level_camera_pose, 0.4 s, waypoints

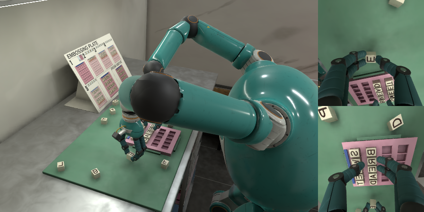R -1 573 827, 0 100 0, 94 0 -34, 28, tips 0 -24 145, 12 21 147, -12 21 147. L -65 580 654, -1 100 0, -80 -1 59, 19, tips 0 18 145, 12 -19 146, -12 -18 147. Base. Camera 635, 3 51 86, 100 -6 0
R500643457500600500594500466028t500500500i500500500m500500500 L484645413499600500420499559019t500500500i500500500m500500500 B500500500

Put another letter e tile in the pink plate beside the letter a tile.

R485640468500600500584500446028t500501500i500501500m500501500 L491640422499600500414499551001t500492497i500504499m500509497
